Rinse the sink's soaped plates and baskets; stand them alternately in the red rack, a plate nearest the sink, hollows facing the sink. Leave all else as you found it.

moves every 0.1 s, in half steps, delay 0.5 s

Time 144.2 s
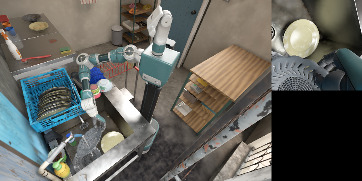C549 R453739357487571431571555543000t517558619i521570625m503568624r488565621l472568609e427666452

R495498476
R500498496r500498499
R506496514500500498500
R511486538500502492500
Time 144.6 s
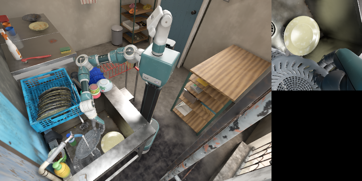C549 R452739353487571431571555544000t517559619i521570625m504568625r488564621l472568609e427667448

R517472554498502484500
R518452566495504474500
R520438569495506464500
R520432569493510458500
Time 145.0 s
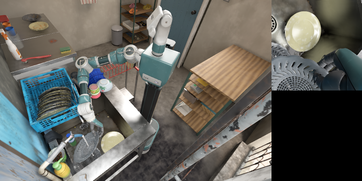C549 R451739348487571431571555544000t517559619i521570625m504568625r488565621l472568609e427668444

R522436565493512454500
R519440555493514454500
R517444546491518456500
R513448536491520458500
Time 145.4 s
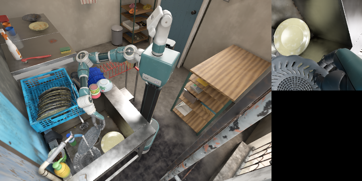C549 R454732359496571430579545541000t517559619i521570625m504568625r487565621l472568609e426664455

R511454526491524458500
R506458512489526460500
R502464502487526462500
R500468492485528462500
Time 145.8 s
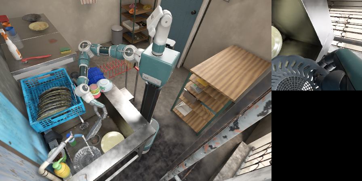C549 R458719372511566426593519531000t517559619i521570625m504568625r487565621l472568609e427654472

R496472484485530462500
R493476478485530464500m500492497r500499500
R491480474485530466500
R491486470483532466500
